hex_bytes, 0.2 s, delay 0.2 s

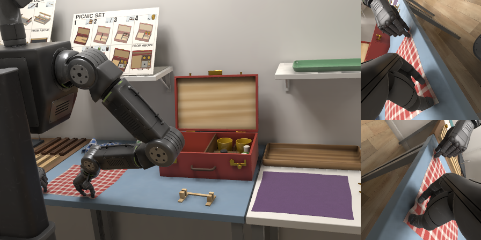R -391 656 1307, 16 94 30, -91 1 42, 14, tips 13 21 104, 12 59 106, 5 36 62, -8 34 56, -18 33 50. L -588 656 1374, 8 94 33, -98 2 18, 17, tips 11 -17 105, 13 -56 106, 6 -36 62, -8 -34 55, -18 -33 50. Base. Camera 1468, -2 29 96, 100 8 0

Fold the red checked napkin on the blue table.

7FD82280C800800800F3080181D8018057DE8018008008008008008008008008008047E07FF800800800FBF8027C7802802830801800800800800800800800800800800800800
